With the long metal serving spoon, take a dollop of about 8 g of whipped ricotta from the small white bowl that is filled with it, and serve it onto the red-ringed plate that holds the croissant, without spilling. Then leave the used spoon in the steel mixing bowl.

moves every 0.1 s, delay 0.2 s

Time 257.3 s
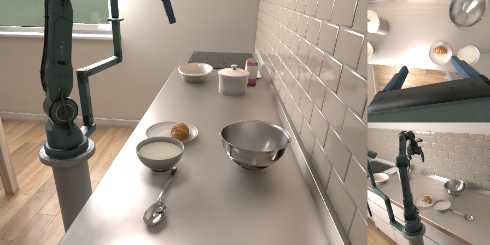C524 R489524509529595514513511401110

hold
R500502498498497499500
R500505494494493499500
R500511487489485498500
R499516479482476497500
R499521473476468497500
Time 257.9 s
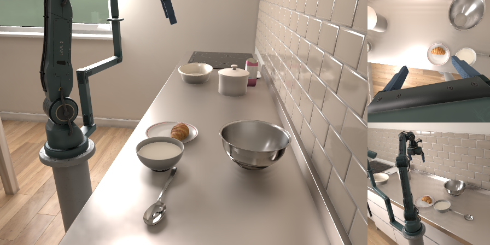C524 R489525507529595512519506402110

R499524469473462498500
R500526467471458500500
R499526466470456502500
R500526468471456504500
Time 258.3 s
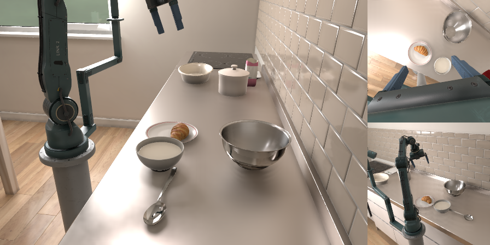C524 R489534496531595494561475425110

R499525469472456506500
R499525468472457508460
R499526468471456510460
R500526468472457512460
